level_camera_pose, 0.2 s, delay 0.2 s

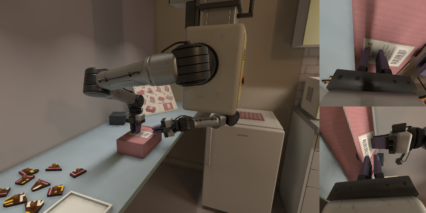R -24 377 981, -94 26 24, -25 -97 6, 9. L -134 395 1005, -1 100 0, 92 1 -38, 21. Base. Camera 1347, 0 24 97, 100 0 0
R494594495406526524475403506009 L466599501499600500592501462021 B500500500

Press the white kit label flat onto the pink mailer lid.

R501590515406526524475403506060 L480597496500600500592500461020
